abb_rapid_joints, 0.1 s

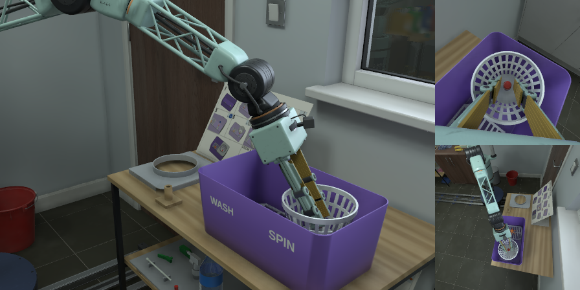R joints -9 70 48 1 32 0, 1245 186 145, 49 8 -87, 15 -99 -1, 38. Torso joints 140. Base. Camera 1551 -757 691, -48 79 -37, 85 52 1
MoveAbsJ [-8.6,69.8,48.5,0.5,31.8,-0.2], vmax, fine, tool0;
g_MoveTo 38.2;
Set_torso [139.6];
Set_base [0.0,0.0,0.0];

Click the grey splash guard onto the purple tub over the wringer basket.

MoveAbsJ [-8.6,69.2,49.2,0.6,31.7,-0.3], vmax, fine, tool0;
Set_base [0.0,-0.1,0.0];
